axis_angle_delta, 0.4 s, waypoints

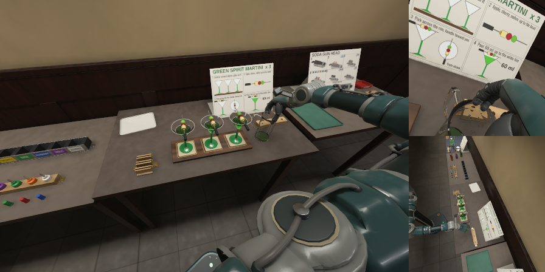R 365 -665 972, 12 13 -98, 76 -65 1, 69, tips 15 4 124, 24 88 126, 6 88 125, -10 40 58, -22 40 53. Base. Head -38 46. Camera 115 -57 1420, 55 -42 -72, -61 -79 0

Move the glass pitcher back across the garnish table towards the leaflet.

position: 0.0 0.0 1.7; rotation: 0.54 0.80 0.28 0.1; gripper: 5.4; thumb: 0.2 3.2 -0.4; index: -0.2 -1.9 -0.1; middle: 0.0 -1.6 -0.3; ring: 0.0 0.2 -0.1; little: 0.0 0.1 -0.2
base: 0.0 0.0 0.0
head: 0.2 0.0
